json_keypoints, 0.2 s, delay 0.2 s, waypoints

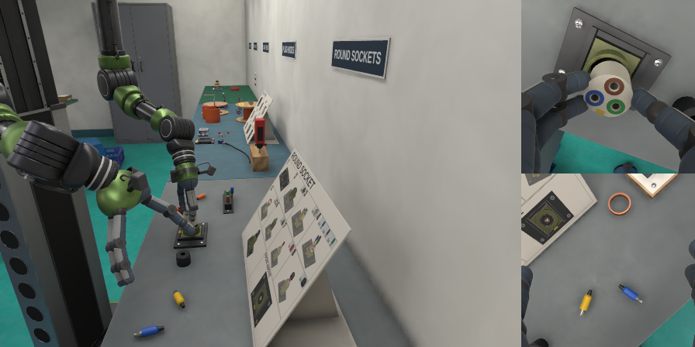R 490 -308 200, 55 -12 -83, -30 -95 -6, 126, tips 0 -75 146, 12 74 147, -12 74 147. L 378 27 83, -3 3 -100, 64 -77 -4, 32, tips 0 27 144, 12 -23 146, -12 -23 146. Base. Camera 777 -728 531, -23 90 -37, 97 24 0
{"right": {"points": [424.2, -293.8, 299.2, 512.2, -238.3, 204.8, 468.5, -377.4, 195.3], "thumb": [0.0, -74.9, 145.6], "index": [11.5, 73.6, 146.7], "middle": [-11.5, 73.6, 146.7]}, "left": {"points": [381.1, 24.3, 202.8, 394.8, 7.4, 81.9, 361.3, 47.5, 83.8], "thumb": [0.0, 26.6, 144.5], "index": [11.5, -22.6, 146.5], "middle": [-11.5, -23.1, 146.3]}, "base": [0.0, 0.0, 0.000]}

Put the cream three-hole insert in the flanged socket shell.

{"right": {"points": [424.3, -294.1, 299.6, 512.0, -238.4, 205.0, 468.2, -377.5, 195.4]}, "left": {"points": [381.6, 24.3, 193.2, 389.0, 13.5, 72.4, 364.3, 42.5, 74.3], "thumb": [0.0, 7.0, 138.5], "index": [11.5, -6.7, 141.4], "middle": [-11.5, -7.3, 141.1]}, "base": [0.1, -0.2, 0.000]}
